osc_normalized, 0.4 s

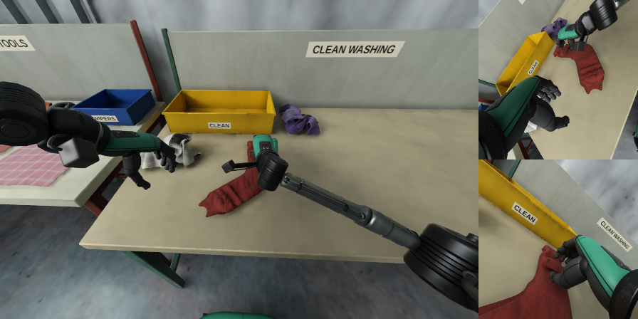R 613 -34 859, 54 2 -84, 84 2 54, 31, tips 15 24 124, 21 70 125, 4 70 125, -12 71 122, -27 73 110. L 418 211 952, -1 0 -100, -83 55 0, 48, tips 15 -15 125, 21 -79 125, 4 -78 125, -13 -79 122, -27 -81 109. Base. Head 3 32. Camera 177 4 1235, 73 4 -68, 5 -100 -1

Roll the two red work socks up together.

[0.012, 0.001, 0.119, -0.014, 0.302, -0.001, 0.06, 0.000, -0.009, 0.000, 0.000, 0.009, 0.000, 0.000, 0.009, 0.000, 0.000, 0.000, 0.000, 0.000, 0.000, 0.000, 0.000, 0.000, 0.000, 0.000, 0.000, 0.000, -0.01, 0.000, 0.000, 0.000, 0.000, 0.000, 0.000, 0.000, 0.000, 0.000, 0.000, 0.000, 0.000, 0.000, 0.000, 0.000, 0.000, 0.000, 0.000, 0.000, 0.000]
